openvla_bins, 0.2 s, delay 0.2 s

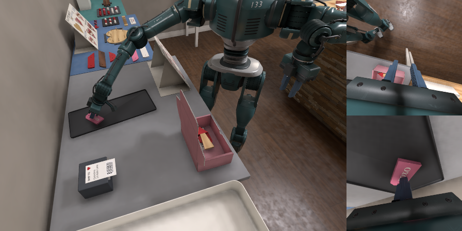R -432 2 1052, -51 60 61, -1 71 -70, 0. L 416 -92 719, 4 70 71, 34 67 -67, 34. Base. Camera 756, -5 -70 -71

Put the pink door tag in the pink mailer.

141 123 132 128 128 128 0 128 128 128 128 128 128 79 128 128 128
